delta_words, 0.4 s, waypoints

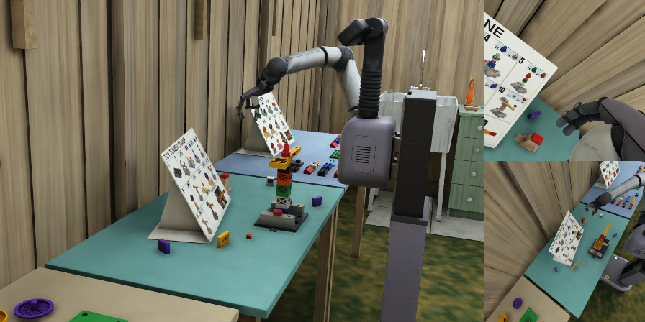R 35 330 1924, 0 100 0, -83 0 56, 44, tips 12 11 104, 20 68 106, 5 67 105, -9 34 55. Base. Camera 651, 1 25 97, 100 -4 0

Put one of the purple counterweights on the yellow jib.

R right 2 up 1 near 3 tipaway 0 open 1t500500500i501500500m500501500r500500499 B516489500
